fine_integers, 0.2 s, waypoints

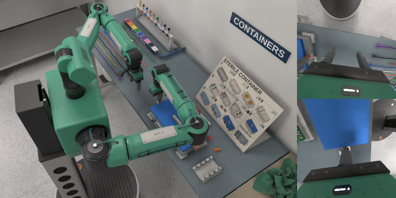R 469 99 92, 1 1 -100, -98 -21 -1, 0. L 372 232 108, 0 0 -100, -21 98 0, 70. Base. Camera 83 -794 1274, 21 60 -77, 94 -34 0
46908,9945,9229,-24337,19710,-51,0,37170,23210,10782,3259,-31244,-20,6969,0,0,0

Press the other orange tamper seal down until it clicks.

46812,9874,7768,-24345,19722,-40,0,37167,23213,10766,3254,-31251,-25,6969,10,7,5
